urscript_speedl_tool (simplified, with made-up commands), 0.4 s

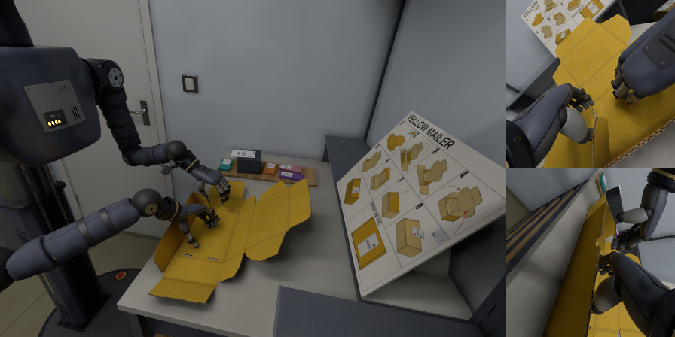R -135 546 574, 49 86 -15, 35 -4 94, 74, tips 15 3 124, 21 92 125, 4 92 125, -12 92 122, -28 94 107. L -113 507 702, 22 97 -6, -93 23 27, 45, tips 14 -17 124, 21 -77 125, 4 -77 125, -12 -77 122, -27 -79 109. Base. Camera 564, 2 47 88, 100 -4 0

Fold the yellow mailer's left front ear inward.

right: speedl(in_tool([0.000, 0.000, 0.000, 0.00, 0.00, 0.00]), a=5)
right: rq_move(66)
right: set_thumb([0.000, 0.000, 0.000])
right: set_index([0.000, 0.000, 0.000])
right: set_middle([0.000, 0.000, 0.000])
right: set_ring([0.000, 0.000, 0.000])
right: set_little([0.000, 0.000, 0.000])
left: speedl(in_tool([0.076, 0.046, 0.008, 0.10, 0.00, 0.00]), a=5)
left: rq_move(140)
left: set_thumb([0.000, -0.003, 0.000])
left: set_index([0.000, 0.000, 0.000])
left: set_middle([0.000, 0.000, 0.000])
left: set_ring([0.000, 0.000, 0.000])
left: set_little([0.000, 0.000, 0.000])
set_base([0.000, 0.000, 0.000])
